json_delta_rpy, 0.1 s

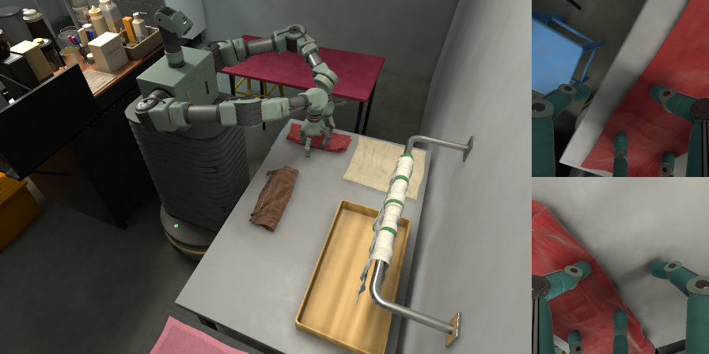R 556 86 795, 0 0 -100, -87 -50 0, 79, tips 0 -48 146, 41 24 147, -41 24 147. L 554 221 796, 0 0 -100, 87 -50 0, 80, tips 0 48 146, 41 -24 147, -42 -23 147. Base. Camera 860 -952 1769, -31 61 -73, 91 41 -4

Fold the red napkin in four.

{"right": {"position": {"x": 0.3, "y": -0.2, "z": -0.7}}, "left": {"position": {"x": -0.2, "y": -0.1, "z": -0.8}}}
